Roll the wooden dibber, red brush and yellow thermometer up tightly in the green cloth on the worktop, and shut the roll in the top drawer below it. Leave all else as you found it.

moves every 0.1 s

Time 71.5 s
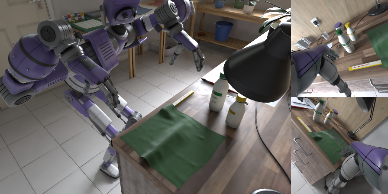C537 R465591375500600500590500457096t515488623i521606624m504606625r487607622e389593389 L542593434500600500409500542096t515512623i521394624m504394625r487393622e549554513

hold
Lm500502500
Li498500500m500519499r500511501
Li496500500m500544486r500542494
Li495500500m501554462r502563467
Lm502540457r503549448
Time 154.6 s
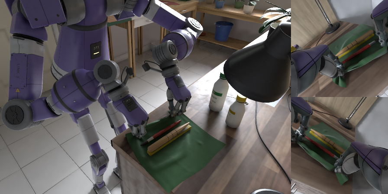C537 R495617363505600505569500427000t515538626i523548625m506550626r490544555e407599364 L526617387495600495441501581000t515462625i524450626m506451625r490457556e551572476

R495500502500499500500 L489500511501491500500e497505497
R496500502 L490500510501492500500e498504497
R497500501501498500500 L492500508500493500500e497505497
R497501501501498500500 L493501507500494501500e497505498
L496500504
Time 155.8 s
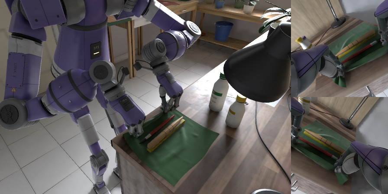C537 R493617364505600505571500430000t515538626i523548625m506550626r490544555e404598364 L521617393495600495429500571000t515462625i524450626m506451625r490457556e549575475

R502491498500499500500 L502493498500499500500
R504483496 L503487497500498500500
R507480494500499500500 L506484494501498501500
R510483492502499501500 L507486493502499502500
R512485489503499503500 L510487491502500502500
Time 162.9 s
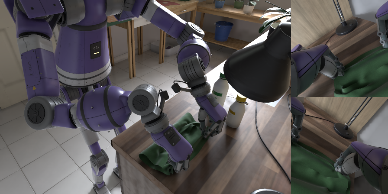C537 R523621335506600504572499431000t515543623i524548625m506548624r490540563e430592357 L551620363496600493427502569000t515463625i524451625m506451625r490460562e549571458

R499504499r500500497 Lm499507497r500500497
R499504499r500500497 Lr500500497
R500505499r500500497 Lr500499497
Rr500501497
Rr500501497 Lr500499498
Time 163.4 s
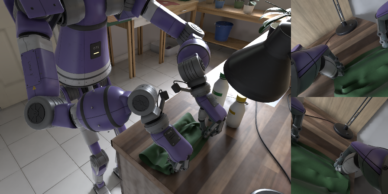C537 R523621335506600504572498431000t515543624i524549625m505547624r490541558e430592357 L551620363496600493427502569000t515463625i524451625m506451626r490459557e549571458

Lr500499499
Rr500501499 Lr500499499
Rr500501499 Lr500499499
R499504499r500501499 Lr500499499
Rr500501499
hold
R499505500r500501500 L500504501
hold
L500505501
hold
hold
R500505499
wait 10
R499503500 L499503501
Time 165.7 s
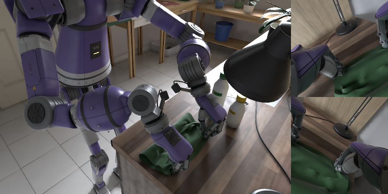C537 R523621335506600504572498431000t515543624i524549625m505547624r490543556e430592357 L551620363496600493427502569000t515463625i524451625m506451626r490457556e549571458

R499500500 L499500502
R499498500 L499498502
R499496500 L500496501
R499494501 L500494500
R499494501 L500494500
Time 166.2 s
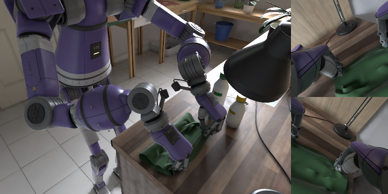C537 R523619335506600504572499431000t515544623i524549625m505548624r490543556e430592357 L551618364496600494427502569000t515463625i524452625m506451626r490457556e549571459

hold
L500499501
hold
hold
hold
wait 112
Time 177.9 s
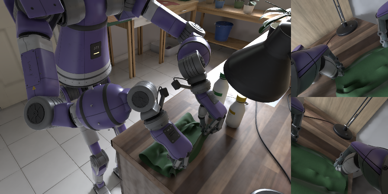C537 R523618335506600504572499431000t515544623i524549625m505548624r490543556e430591357 L551617364496600494427501569000t515463625i524452625m506451626r490457556e550570459

R498494502 L497494502
R495488504 L495488504501501500500
R494485505 L494484505
R495487505500500501500 L494485506501500501500
R497491503 L496491504
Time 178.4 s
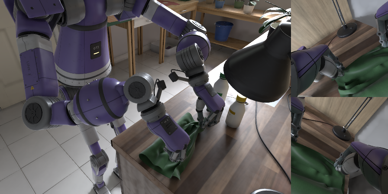C537 R521613337505600504572499431000t515544623i524549625m505548624r490543556e429591356 L549611366495600495428500569000t515463625i524452625m506451626r490457556e551569460

L499497501
Rt500501499i499499499m501501500r500500499
Rr500499501
Rt500500499m500501500r500499503
Ri499498500
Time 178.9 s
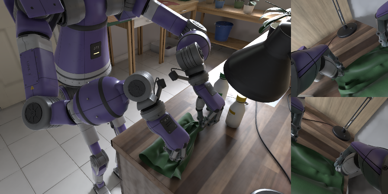C537 R520612337505600504572499431000t516543623i524551625m506549624r490542558e429590356 L548611366495600495428500569000t515463625i524452625m506451626r490457556e551568460

Rr500499503
hold
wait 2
Rt501501500i500499499
Rm500501501
hold
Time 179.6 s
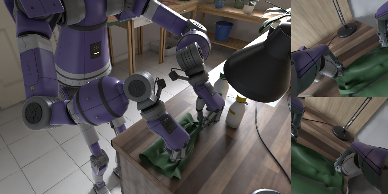C537 R520612337505600504572499431000t516543623i524551625m506549624r490541560e429590356 L548611366495600495428500569000t515463625i524452625m506451626r490457556e551568460

hold
hold
hold
hold
hold
hold
hold
hold
hold
hold
hold
hold
Rm500499500
hold
hold
hold
Rm500501500
hold
hold
hold
hold
hold
hold
hold
hold
Rm500499500
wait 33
R501501499t500498500i500501500m500502500r500500501
R502501498500500499500t500491501i501507501m501510501r500499503
R503501498t500485501i501514501m501515501r500499505
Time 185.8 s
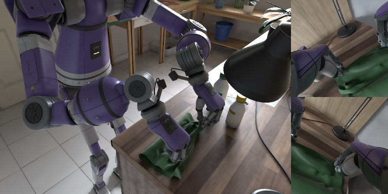C537 R521612337505600504572499431000t516540623i525553626m506552625r490541561e429590356 L548611366495600495428500569000t515463625i524452625m506451626r490457556e551568460

R503501498t499485501i501516501m501516501r500499505
R503501498i499510499m500510500
R503502498500500499500
R501506498t500499500
R500511499t500501500i499500500
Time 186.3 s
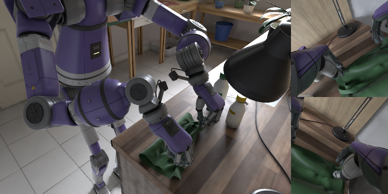C537 R522614336506600504572498431027t515525624i524568625m506567625r490540566e430591356 L549611366495600495428500569000t515463625i524452625m506451626r490457556e551568460

R500513500
R500514500
R500514500
R500513500
R500508500
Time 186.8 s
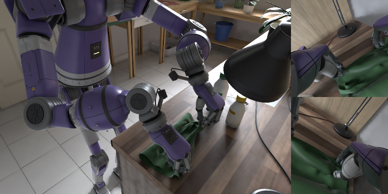C537 R522620336507600504572498431026t515526624i524567625m506567625r490540566e429593358 L548611366495600495428500569000t515463625i524452625m506451626r490457556e551568460

hold
hold
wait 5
Ri500499500m500499500
Rt500504500i500495500m500495500
hold
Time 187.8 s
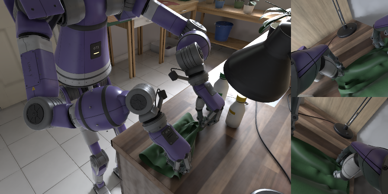C537 R522620336507600504572498431024t515527624i524566625m506566625r490540566e429593358 L548611366495600495428500569000t515463625i524452625m506451626r490457556e551568460

Rt500504500i500495500m500496500
Rt500504500i500495500m500496500
Rt500504500i500495500m500496500
Rt500504500i500495500m500496500
Rt500505500i500495500m500496500
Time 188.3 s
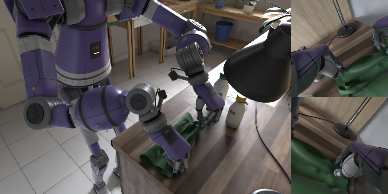C537 R522620336507600504572498431012t515531624i524558625m506559625r490540566e429593358 L548611366495600495428500569000t515463625i524452625m506451626r490457556e551568460

Rt500505500i500495500m500496500
Rt500505500i500494500m500496500
R500505500t499506500i500494500m500496501
Rt499506500i500494499m500496501
Rt499506499m500495500
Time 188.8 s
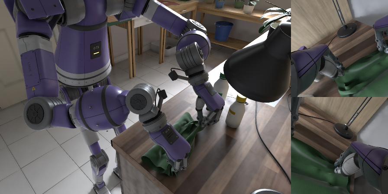C537 R522620336507600504572498431000t515537625i524550625m506552625r490540566e429593358 L548611366495600495428500569000t515463625i524452625m506451626r490457556e551568460

R499504500t500504499i500497499m500495500
Rt500506498i499497499m500499499
Rt501511497i498495498m500498498r500500498
R499505500t501516495i497493497m499496497r500500497
Rr500500497
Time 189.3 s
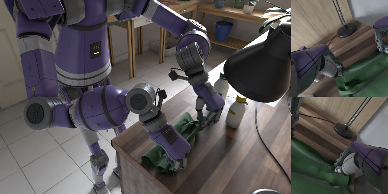C537 R522620336507600504572498431000t515538625i524549625m506550625r490540564e429593358 L548611366495600495428500569000t515463625i524452625m506451626r490457556e551568460

Rr500500497
R499504499r500500497
Rr500500497
Rr500500497
R499505499r500501497
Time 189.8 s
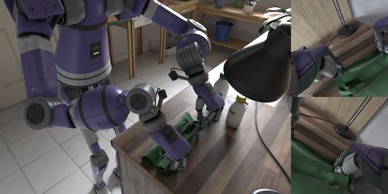C537 R522620336507600504572498431000t515538625i524549625m505550625r490540559e429593358 L548611366495600495428500569000t515463625i524452625m506451626r490457556e551568460

hold
Rr500501498
Rr500501499
Rr500501499
R499504499r500501499
Rr500501499
hold
R499505499
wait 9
R500500499500500500500
hold
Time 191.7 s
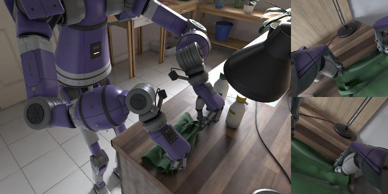C537 R522620336507600504572498431000t515539625i524549625m505550625r490543556e429593358 L548611366495600495428500569000t515463625i524452625m506451626r490457556e551568460

R499500499
R498498500
R498495501
R499494501500500501500
R500495501
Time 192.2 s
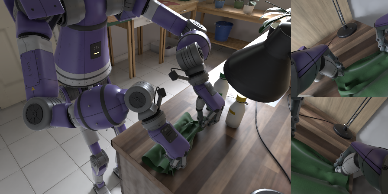C537 R522619336507600504572498431000t515539625i524549625m505550625r490543556e428592358 L548611366495600495428500569000t515463625i524452625m506451626r490457556e551568460

R500496501
R500498500
hold
hold
hold
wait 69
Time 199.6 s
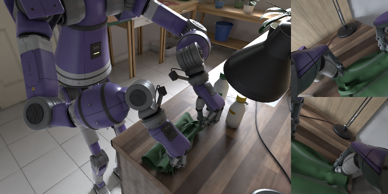C537 R522618336506600504572498431000t515539625i524549625m505550625r490543556e429592357 L548611366495600495428500569000t515463625i524452625m506451626r490457556e551568460

R498497502
R496493503
R496490504501500501500
R496491504
R498494503
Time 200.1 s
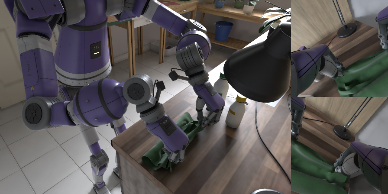C537 R520614338505600505572499431000t515539625i524549625m505550625r490543556e429592357 L549611366495600495428500569000t515463625i524452625m506451626r490457556e551568460

hold
hold
hold
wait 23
R496493504 L494490506
R492487508 L488481511
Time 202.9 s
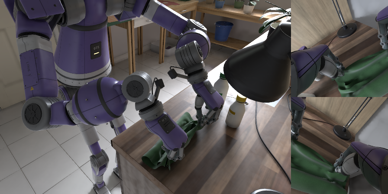C537 R519612339505600505572500431000t515539625i524549625m505550625r490543556e428592357 L547609368495600495428500569000t515463625i524452625m506451626r490457556e551568460

R489485511499501500500 L483478515499501499500
R488489512499501500500 L481483517
R487492514498500498500 L479488519498500498500
R485495515497500497500 L478493520497500497500
R484498516496500496500 L477498521497500496500e500504512
